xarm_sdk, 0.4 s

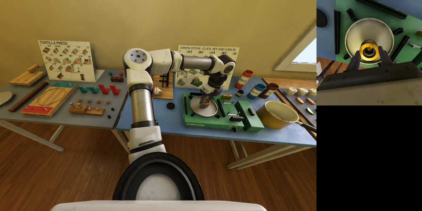R 668 -279 110, 0 -1 -100, 42 -91 0, 51. Base. Head 0 50. Camera 247 0 566, 64 0 -77, 0 -100 0
arm.set_servo_cartesian([668.0, -279.3, 110.5, 179.7, 0.1, 25.1])
arm.set_gripper_position(393)
base.move(0.0, 0.0, 0.0)
head.move(0.1, 50.0)

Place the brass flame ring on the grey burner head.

arm.set_servo_cartesian([668.5, -278.4, 107.0, 179.7, 0.1, 25.1])
arm.set_gripper_position(317)
